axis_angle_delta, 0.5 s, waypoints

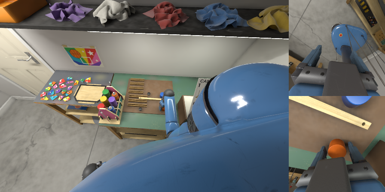R 372 -383 884, 0 0 -100, -4 -100 0, 70. L 172 220 885, 0 0 -100, 5 -100 0, 94. Base. Head -28 58. Camera 91 -32 1741, 47 -25 -85, -47 -88 0

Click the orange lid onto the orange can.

right position: 0.0 0.0 -0.4; rotation: -0.32 -0.93 -0.19 0.1; gripper: 4.6
left position: 0.0 0.0 0.0
base: 0.0 0.0 0.0
head: -0.1 0.0
